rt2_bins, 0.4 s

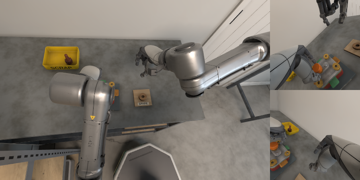R 581 24 1048, 3 17 -99, 100 2 3, 23, tips 14 24 134, 16 78 136, 7 47 80, -11 44 71. L 578 207 984, 0 0 -100, -90 44 0, 24, tips 14 -23 134, 16 -79 136, 7 -47 81, -11 -43 71. Base. Camera 329 208 1506, 33 -26 -91, -33 -93 15

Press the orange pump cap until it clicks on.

0 128 128 128 128 128 128 200 128 128 128 128 128 128 128 128 128 128 128 128 127 128 125 128 128 128 199 128 127 128 128 128 128 128 128 128 128 128 128 128 128 128
